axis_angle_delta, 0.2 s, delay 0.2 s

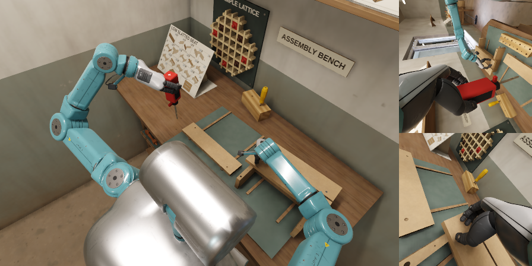R 552 71 126, 0 1 -100, 91 42 0, 28, tips 14 25 124, 24 68 125, 6 68 125. L 376 382 452, 79 5 -61, -7 100 0, 36, tips 16 -21 124, 24 -72 126, 6 -71 125. Base. Camera -25 -134 959, 47 44 -77, 69 -73 0

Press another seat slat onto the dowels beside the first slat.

right position: 0.0 -0.3 -2.3; rotation: -0.52 -0.75 -0.41 0.5; gripper: 2.8; thumb: 0.2 0.1 0.2; index: -0.1 0.0 0.0; middle: 0.1 0.0 0.1
left position: 0.3 0.0 0.0; rotation: -0.30 0.95 -0.10 0.1; gripper: 2.0; thumb: 0.4 -3.6 -1.3; index: -0.2 2.0 -0.6; middle: -0.1 1.8 -0.7
base: 0.0 0.0 0.0
